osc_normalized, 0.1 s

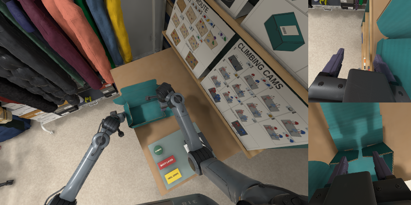R 489 -100 81, 1 0 -100, -99 -13 -1, 61. L 461 192 75, 48 6 -88, 12 -99 -1, 73. Base. Head -9 69. Camera 215 -8 855, 36 -5 -93, -15 -99 0

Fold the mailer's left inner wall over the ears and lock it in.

[0.000, 0.000, 0.000, 0.000, 0.000, 0.000, -0.32, -0.016, -0.002, 0.023, -0.058, -0.001, 0.110, -0.56, 0.000, 0.000, 0.000, 0.000, 0.000]
